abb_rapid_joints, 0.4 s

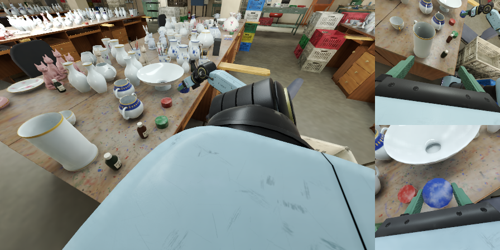R joints -35 52 51 98 -119 54 -1, 338 -697 877, 69 -27 -67, -36 -93 1, 67. L joints 74 32 -48 95 -78 81 -19, 475 47 1095, 3 -75 -66, -98 -14 11, 110. Torso joints 233. Camera 52 -74 1265, 27 -63 -73, -92 -39 0
T_ROB_R: MoveAbsJ [-34.8,51.9,50.5,97.7,-119.0,54.1,-1.3], vmax, fine, tool0;
T_ROB_R: g_MoveTo 66.9;
T_ROB_L: MoveAbsJ [74.0,32.1,-48.0,95.5,-77.8,80.6,-18.9], vmax, fine, tool0;
T_ROB_L: g_MoveTo 110.0;
Set_torso [232.8];

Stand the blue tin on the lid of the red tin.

T_ROB_R: MoveAbsJ [-34.1,52.2,49.2,99.0,-119.7,54.3,0.0], vmax, fine, tool0;
T_ROB_R: g_MoveTo 57.1;
